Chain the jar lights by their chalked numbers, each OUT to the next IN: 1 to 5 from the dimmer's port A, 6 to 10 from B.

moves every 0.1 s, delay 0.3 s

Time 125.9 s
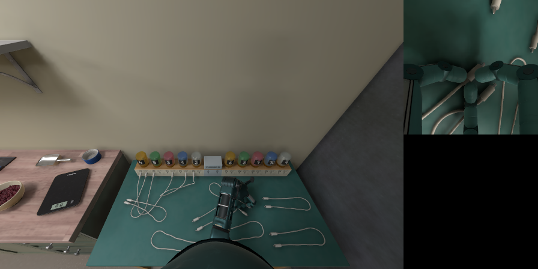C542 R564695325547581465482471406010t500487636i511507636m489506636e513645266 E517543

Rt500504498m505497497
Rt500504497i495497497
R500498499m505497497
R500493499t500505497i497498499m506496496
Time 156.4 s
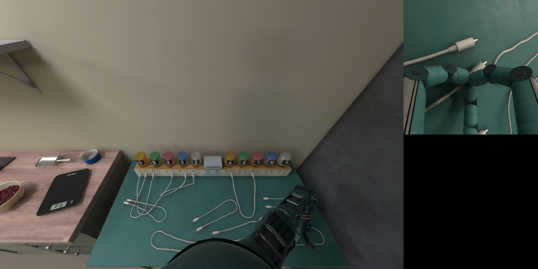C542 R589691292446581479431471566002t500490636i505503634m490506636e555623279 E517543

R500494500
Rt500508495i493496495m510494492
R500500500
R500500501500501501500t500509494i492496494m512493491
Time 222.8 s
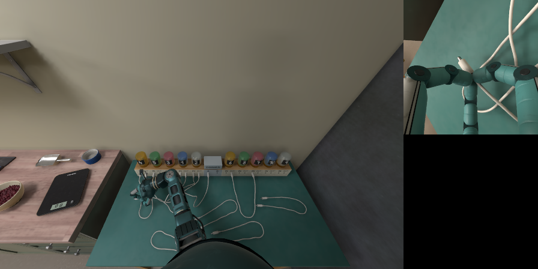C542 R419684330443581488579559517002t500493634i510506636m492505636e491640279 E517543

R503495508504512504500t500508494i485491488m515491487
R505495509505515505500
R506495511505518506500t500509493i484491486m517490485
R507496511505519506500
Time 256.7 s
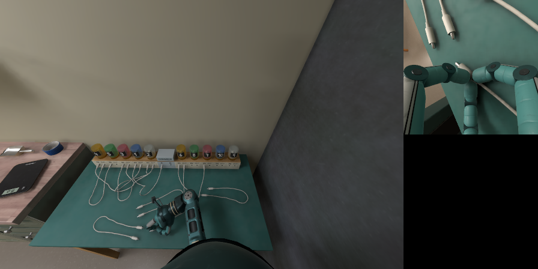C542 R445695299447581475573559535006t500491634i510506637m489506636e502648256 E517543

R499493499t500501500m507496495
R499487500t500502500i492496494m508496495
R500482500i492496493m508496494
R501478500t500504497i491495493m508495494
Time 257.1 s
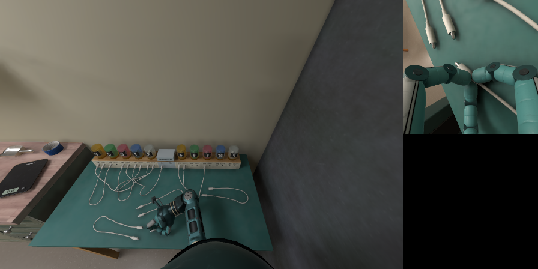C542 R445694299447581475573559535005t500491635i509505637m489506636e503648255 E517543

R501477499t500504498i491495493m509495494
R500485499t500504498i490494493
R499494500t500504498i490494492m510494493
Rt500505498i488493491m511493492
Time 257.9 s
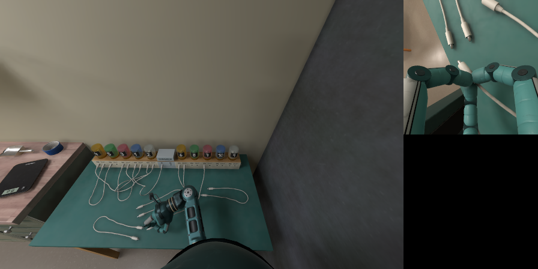C542 R445684299447581475573559534002t500494634i509505637m490506637e503648255 E517543

R498499512501510502500t500507495i485491487m515491487
R498499516502513502500t500508495i484491486
R497499519502515503500i483490485m516491486
R497499521502517503500
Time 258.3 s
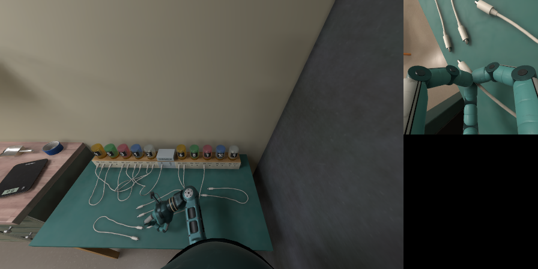C542 R445684302444580480575560529001t500495634i509505637m490505637e503648254 E517543

R497498522502519503500t500509494i482490484m517490485
R497498523503519503500t500510493i481489483m518490484
R498498523503519504500i481489482m519489483
R498498523503519504500t500510492i480488481m519489482
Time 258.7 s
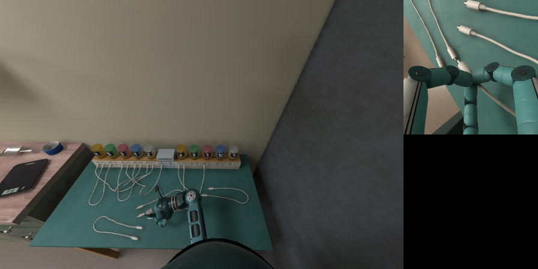C542 R443683311438578496578562513001t500495634i509505637m491505637e504648250 E517543

R499498523503519503500t500511492i479488480m520488481
R499497522503518503500
R500497523503518504500t500512491i478487479m521488480
R501497523502519504500i477487478m522488479
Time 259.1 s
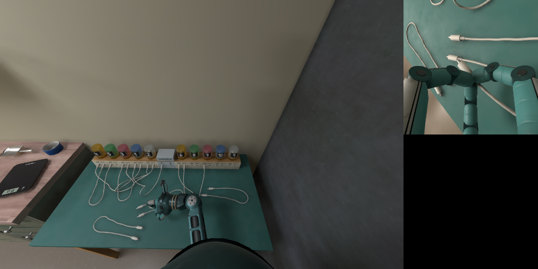C542 R442682321436575516575566494001t500495634i509505638m491505637e505648246 E517543

R501497523502519504500t500513490i477487477m522487478
R501496523503519503500i476486476m523487477
R502497523503519503500t500514489i476486475m523486476
R503497523502519503500t500514488i475486474m524486475
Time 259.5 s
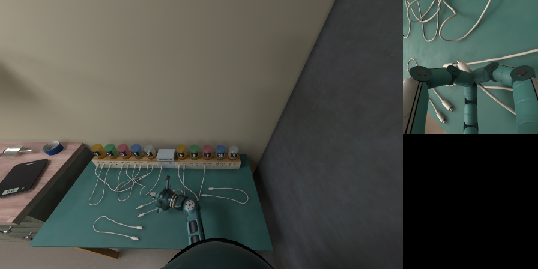C542 R443681332439571535568570477000t500495634i509505638m491505638e505648243 E517543

R503497523502519504500
R503496524502519504500t500515487i474485472m525486473
R504497523502519503500
R504497523502519503500t500516487i473485471m526485472
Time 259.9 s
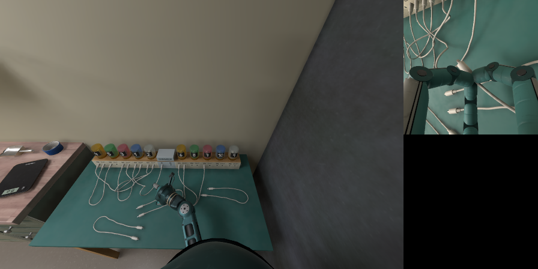C542 R444679342448567553556574462000t500496634i509505638m491505638e506648242 E517543

R503497523502519503500t500516486i473484470m526485471
R503498523502519503500i472484469m527485470
R504499522501519503500
R504500522501519503500t500517485i472484467m527484468
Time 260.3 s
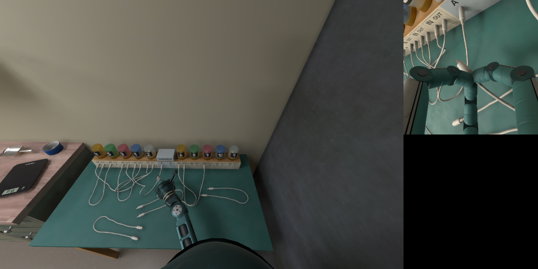C542 R446678352461563567541577451000t500496634i509505638m491505638e505648246 E517543

R504503522500519503500
R504505522500519502500
R504508522499519502500
R504511521498518502500
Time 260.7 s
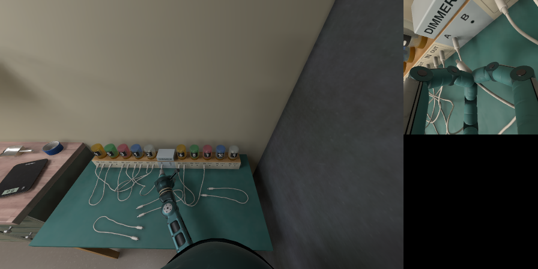C542 R448678361478561576523579443000t500496634i509505638m491505638e500648252 E517543

R503512518497516502500
R503512515497514501500
R502511511498510501500
R501508508499507501500
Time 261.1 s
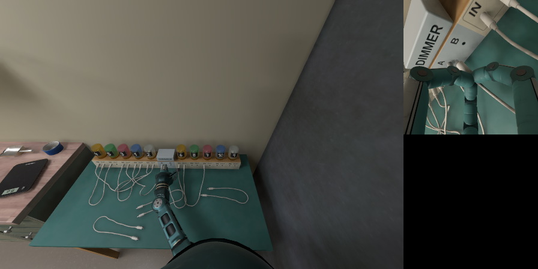C542 R450682370495563578505578437000t500496634i509505638m491505638e492646262 E517543

R501504504
R500501501499501500500
hold
hold
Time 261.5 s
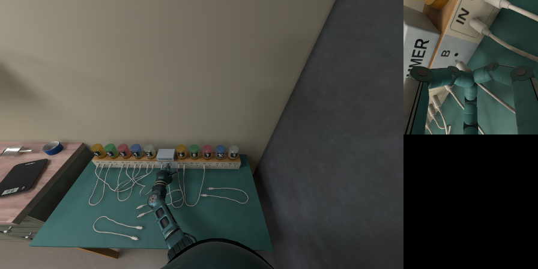C542 R451686374503564577497577436000t500496634i509505638m491505638e487643268 E517543

hold
hold
hold
hold
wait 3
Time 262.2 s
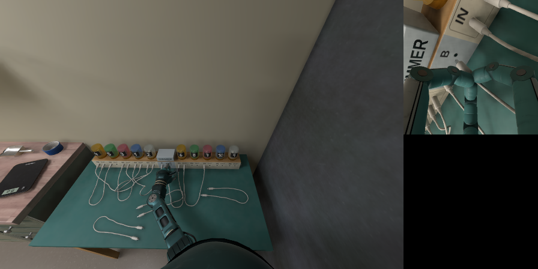C542 R451686373503565576497576435000t500496634i509505638m491505638e487643268 E517543

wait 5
R501500501495500500500
R502500502490499500500
R502498503488499500500
R501499503489499500500
R500499504493499500500
R500499504
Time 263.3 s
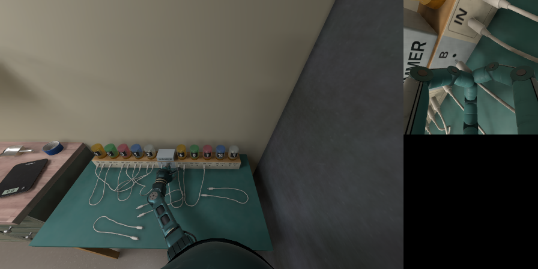C542 R452686374503571570498570429000t500496634i509505638m491505638e488643269 E517543

R500499505499500500500
R500500505
R500500506
R500500507
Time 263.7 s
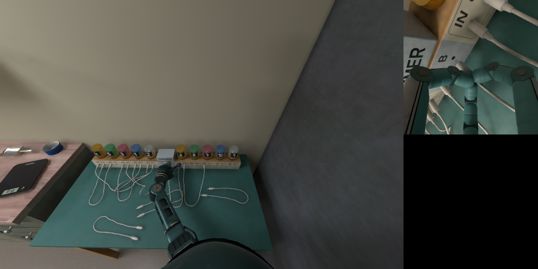C542 R452686375502577564498564423000t500496634i509505638m491505638e487642271 E517543

R501499510
R501499512
R501499512
R500499511
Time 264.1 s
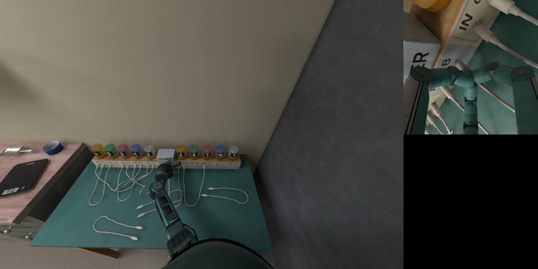C542 R452686378502577563498563423000t500496634i509505638m491505638e486641274 E517543

R500498511
Rm528484469
R500498507
R500498502
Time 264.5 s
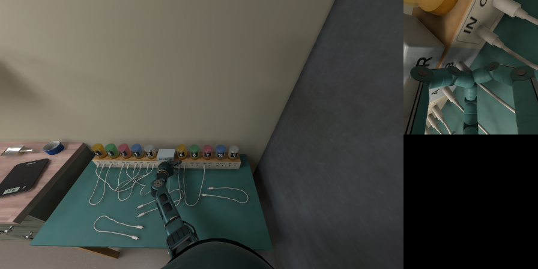C542 R452686380502578563498563422000t500497633i509505638m491505638e485640277 E517543

hold
R501499502
hold
hold
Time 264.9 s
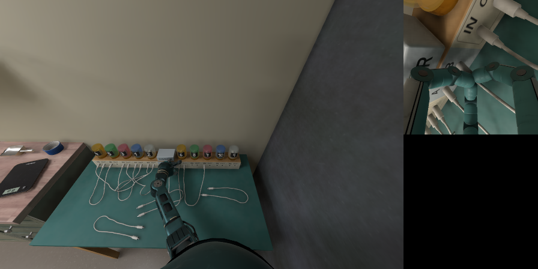C542 R452686379502577563498563423000t500497633i509505638m491505638e486641274 E517543

R501499501t500514488i474485471m525485472
R501499500t500503495i485492485m514492485
R501499498t500489502i501501496m499501496
R501499497t500484503i508504499m493504499
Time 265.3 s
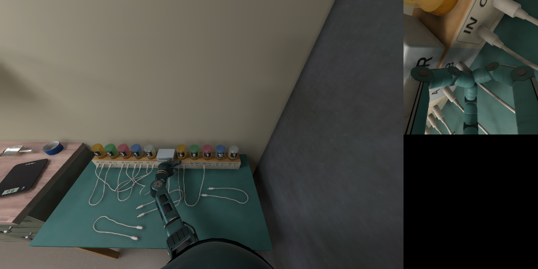C542 R452686379502577563498563423000t500497633i509505638m491505638e486641275 E517543

R500498495i509505500m491505500
R500497494
R500493493i503502500m497502500
R500489491
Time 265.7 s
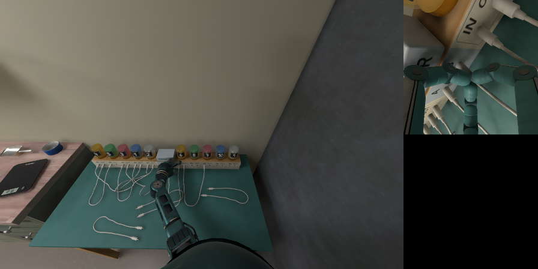C542 R452686378502577564498564423013t500484636i513507636m487507636e486641273 E517543

R499485487m501500500
R500484483i499500500
R502488486503496500500
R506494492506492500500
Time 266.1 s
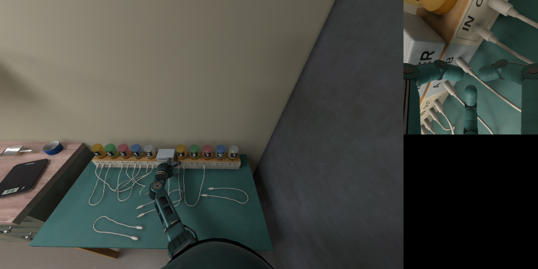C542 R452682374502577563498563423023t500480637i517510636m483510636e488643269 E517543

R512498494509488501500
R518499493510486501500
R525501490510484500500
R529500488509483500500
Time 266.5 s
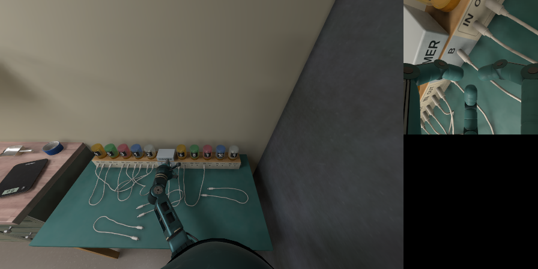C542 R453678370497574568504568427023t500480637i517510636m483510636e494646262 E517543

R531501486508483499500
R532501486506484499500
R532502486503484499500
R532502486501484498500
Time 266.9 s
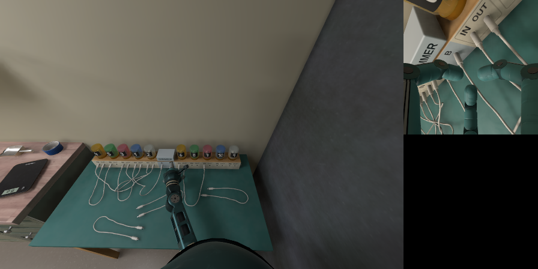C542 R463678366480564574519577439022t500480637i517510636m483510636e503648250 E517543

R533503485500484497500
R533504484499485497500
R534504483497484497500
R535504483496484496500
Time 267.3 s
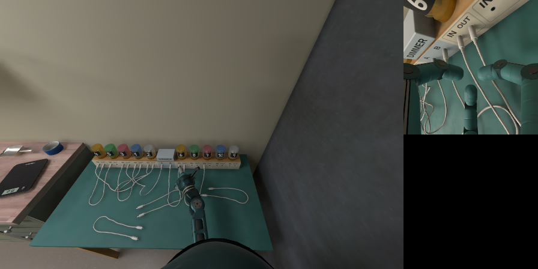C542 R476679360465562571534578448022t500480637i517510636m483510636e505649244 E517543

R537505482495483495500
R538505480495483495500
R539505479494482495500
R537504480493482494500
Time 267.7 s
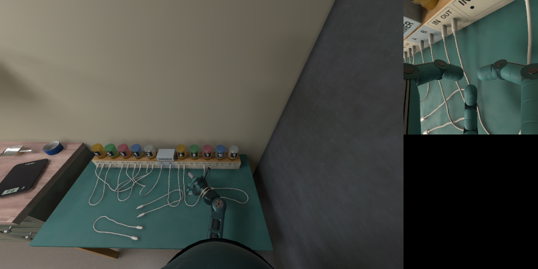C542 R490681352454566559549575455022t500480637i517510636m483510636e506648248 E517543

R533504482492482494500
R528505484492482495500
R521504488494484496500
R513503492495487496500
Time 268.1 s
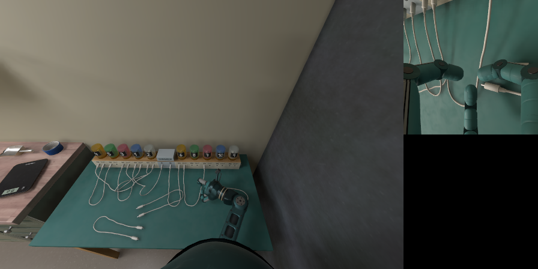C542 R506683343447574541564567463022t500480637i517510636m483510636e514647258 E517543

R506503496496490497500
R502502498497493498500
hold
R500500500
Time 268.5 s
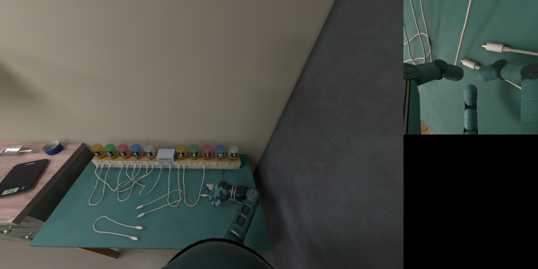C542 R514685337444580523575560472022t500480637i517510636m483510636e521644266 E517543

hold
hold
R493506504t500501500i499500500m501500500
R485512507500501500500t500505497i493496496m507496496
R484516507t500502500i498499500m502499500
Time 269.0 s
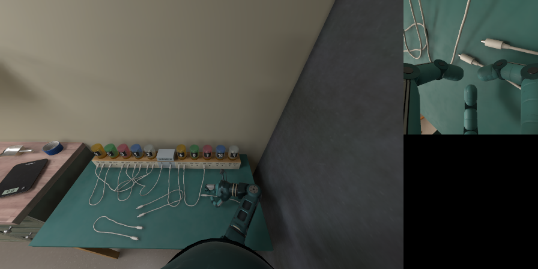C542 R514685337444581519577559474022t500480637i517510636m483510636e522644267 E517543

R487515505500502499500t500504498i495497497m505497497
R493513503t500509495i489494492m511494492
R497511501t500501500i499499500m501499500
R500510500t500497503i505503504m496503504
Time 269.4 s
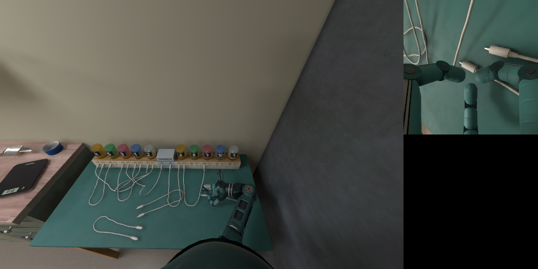C542 R509690339445581520576559473015t500483635i513508635m487508635e520644268 E517543

R500509500
hold
Rm497502503
Rt500505500i498499502m502499502
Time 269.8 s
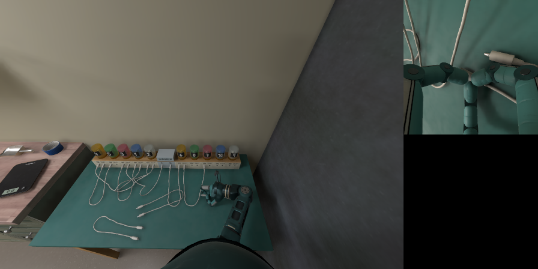C542 R508695340445581520576558473011t500485635i512507634m489506634e519644268 E517543

hold
Rt500505500i497498501m503498501
R499504500t500505500i496498500m504498501
Rt500503498i495497496m504498497
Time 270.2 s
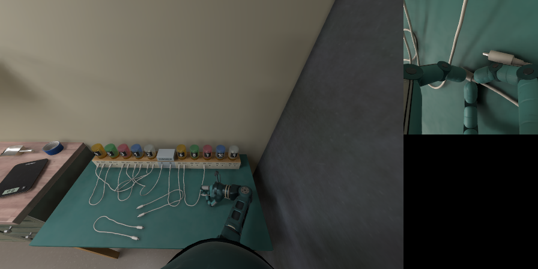C542 R508695340446581520577558473010t500487636i512507636m489506636e520644269 E517543

hold
R499502500t500500499m504498496
R499496500i494497495m505497496
R499490500t500500501m506497496
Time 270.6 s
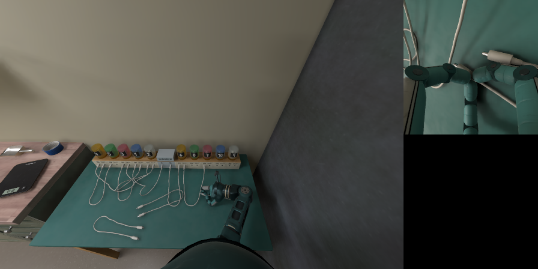C542 R508695340446581521577558473005t500491635i511506637m490506637e519644269 E517543

R499484500500500501500t500501500i493496494m506497495
R500480500t500503498i494496495m506496495
R500476500t500503498i493496495m507496495
R500480500t500503499i492495495m508495495
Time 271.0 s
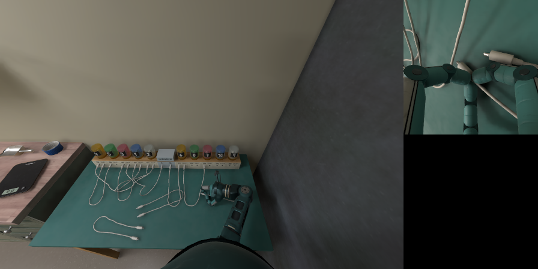C542 R508692340446581520577558472004t500491634i510505636m491505636e519644267 E517543

R500490500t500503499i492495494m509495494
Rt500503499i491495493
R500500500t500504498i489494492m511494492
hold
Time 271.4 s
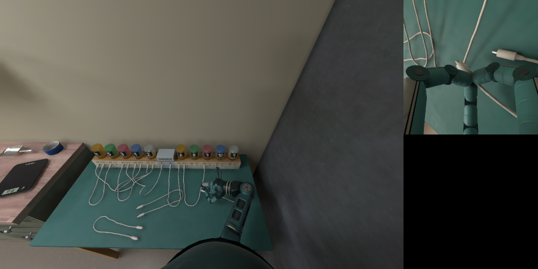C542 R508684340445581520576558472002t500493633i509505636m491505636e519644267 E517543

R499499501501501500500t500505498i488493491m512493491
R498499503502503501500t500505497i487493490m513493490
R495498506503506501500t500506496i486492489m514492489
R493498508504510502500
